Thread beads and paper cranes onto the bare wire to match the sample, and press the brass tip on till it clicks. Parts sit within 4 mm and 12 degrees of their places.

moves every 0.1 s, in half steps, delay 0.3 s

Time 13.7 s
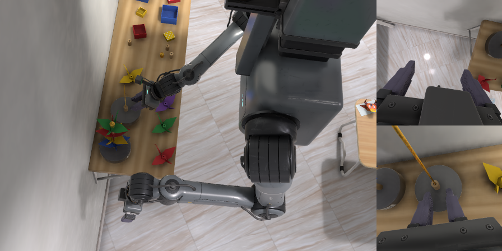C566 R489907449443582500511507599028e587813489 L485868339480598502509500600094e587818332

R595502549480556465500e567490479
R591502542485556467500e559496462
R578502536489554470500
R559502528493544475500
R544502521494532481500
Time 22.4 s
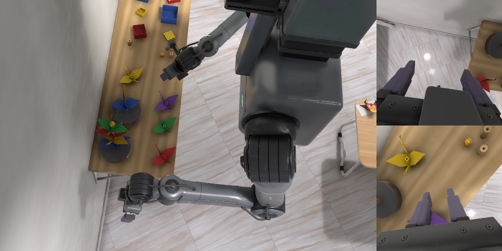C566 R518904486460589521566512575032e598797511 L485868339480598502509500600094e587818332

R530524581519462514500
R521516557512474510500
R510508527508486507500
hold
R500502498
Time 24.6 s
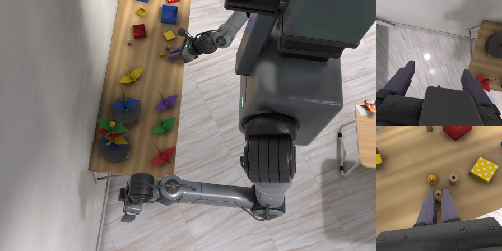C566 R521917513439577519529500596015e594795514 L485868338480598502509500600094e587819332

R450418413500486500500
R447420409498486500500
R447420409498486500500
R447422407500486500500
R447422407500486500500
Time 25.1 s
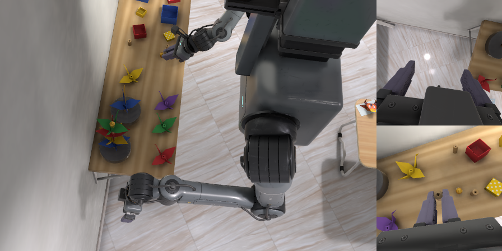C566 R511894495438577513520500598015e593785523 L485868339480598502509500600094e587818332

R447422407500486500500
R447422409500486500500
R447424407498486500500
R447434405498488502500
R447446409500490502500
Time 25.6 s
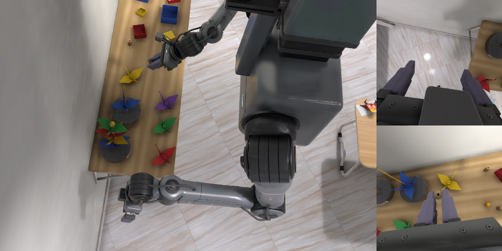C566 R496872470437577505507500600015e588787522 L485868339480598502509500600094e587818332

R456466422500494500500
R467484442
R483496471e488524474
hold
R500502502
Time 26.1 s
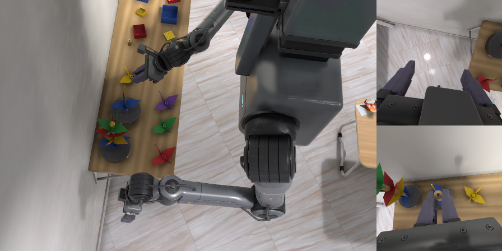C566 R484859447436577500500500600015e578799512 L485868339479598502509500600094e587818332

hold
R496500499
R479502498
R463504500
R467508499
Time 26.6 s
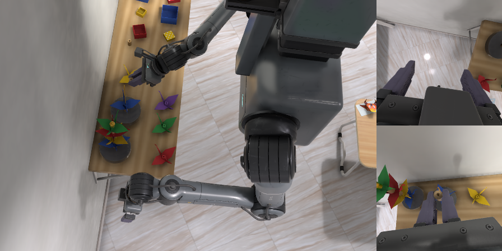C566 R483859446436577500500500600015e578800511 L485868339480598502509500600094e587818332

R485516499
R498518498
R500520500
R498524500
R500532500
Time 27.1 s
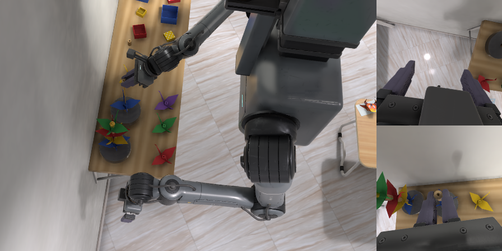C566 R477863446436577500500500600015e575803508 L485868339480598502509500600094e587818332

R500540500
R500550500
R500562500
R500572500e500520473
R500574500e499520469
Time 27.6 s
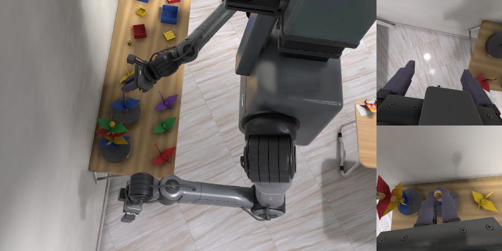C566 R477873446436577500500500600015e575804505 L485868339480598502509500600094e587818332

R500574500e496518470
R500572500
R502570500
R502552500
R500532500500500500513
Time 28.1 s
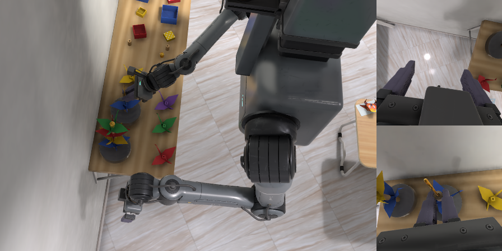C566 R476893446436577500500500600015e573810497 L485868339480598502509500600094e587818332

R500516500
hold
hold
hold
hold
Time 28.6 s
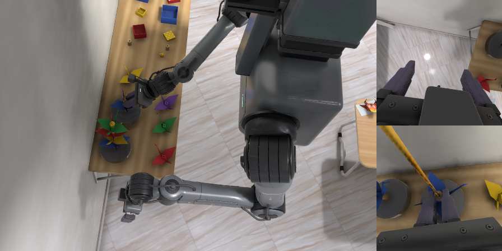C566 R477901446436577500500500600025e572812494 L485868339480598502509500600094e587818332

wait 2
R520478506
R536460513497504497489
R532480534488520482500
R515508550479536468500
R505522560475544462500e513510485
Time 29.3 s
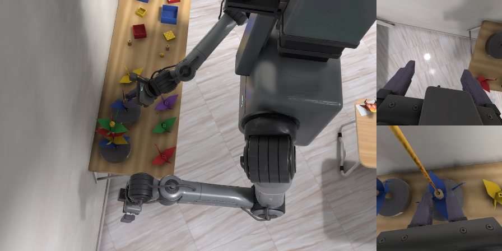C566 R481897447437578500501501600028e575809498 L485868339480598502509500600094e587818332

R506528566477548460500
R511530569481550459500
R508528572483550461500
R506526564488550462500
R508522554494548462500
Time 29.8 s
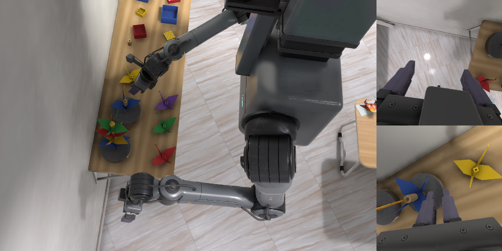C566 R484902464467594502544513589017e577812493 L485868339480598502509500600094e587819332

R507516540496538470500e455514453
R504510530498526480500
R503506516500514490500
hold
hold
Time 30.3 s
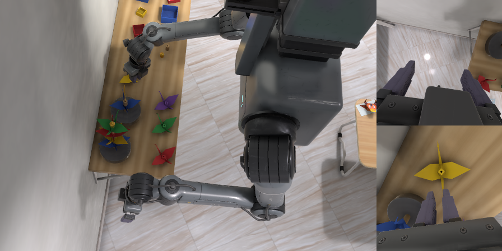C566 R486907477496600502577501564017e566816481 L485868339479598502509500600094e587819332

R500500502
hold
hold
R500522498
R500544500
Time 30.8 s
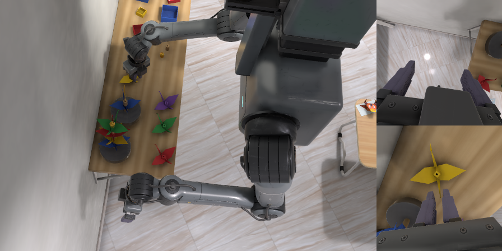C566 R485907478498600502578500562017e566816480 L485868339480598502509500600094e587819332

R500548500
R500544500500502500500
R500536500
R500526500500500500489
R500514500
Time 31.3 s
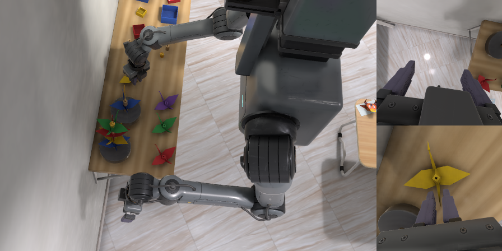C566 R486917478498600502579500562017e561816481 L485868339479598502509500600094e587819332

R500506500
hold
hold
hold
hold
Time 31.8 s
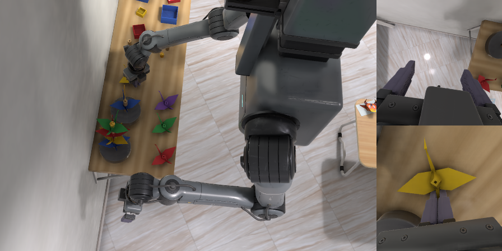C566 R485921478498600502579500562005e559815480 L485868339480598502509500600094e587819332

R502470498
R502436491500502500500
R501410475500520500500e548514475
R501396457500538500500e549522442
R504392444500550500500e544522419
R506392443500554498500
R508392441500556498500
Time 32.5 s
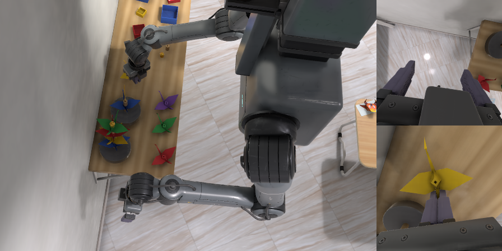C566 R486906474498600503584500554005e569818475 L485868339480598502509500600094e587819332

R505394439500556498500
R503400440500560498500
R497406439500562500500
R488414435500560500500
R475428432500554498500
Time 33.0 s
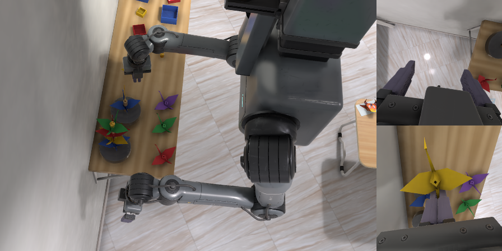C566 R487876459500600503600500506005e575821452 L485868339480598502509500600094e587818332

R453464426500546498500
R438500423500540500500
R453510433500524500500
R474506446
R491504469
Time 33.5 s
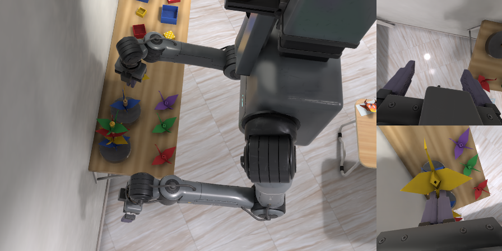C566 R480860440501600503590500456005e565820448 L485868339480598502509500600094e587818332

hold
R500500500
hold
hold
hold
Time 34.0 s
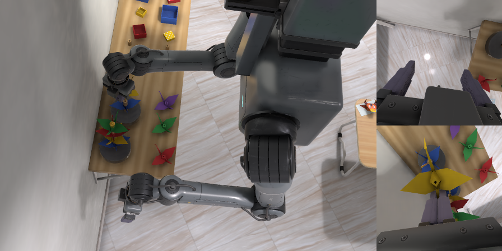C566 R475861431502600503587500450005e560819447 L485868339480598502509500600094e587818332

R494502522
R490502539
R490504539500502500500
R492508528
R495514515
R499516506
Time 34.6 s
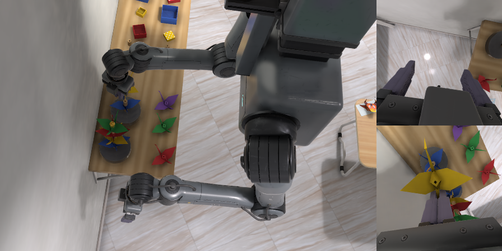C566 R473861436502600502587500450005e560819448 L485868339480598502509500600094e587818332

R500520502
R500524500
R500526500
R500532500
R500546500
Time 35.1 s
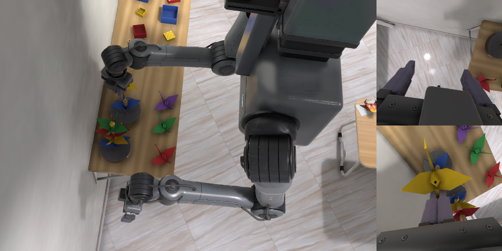C566 R472866439502600502586500449005e560819450 L485868339480598502509500600094e587818332

R500558500
R500566500
R500568498
R500568500
R500564500
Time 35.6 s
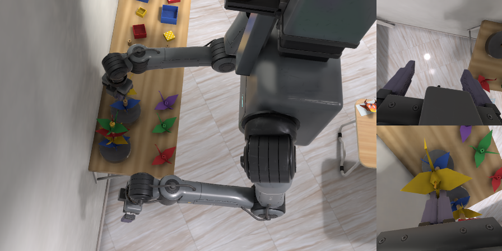C566 R472878439502600503586500449005e559819454 L485868339480598502509500600094e587818332

R500548500
R500528500500500500511
R500512500
hold
R500500500
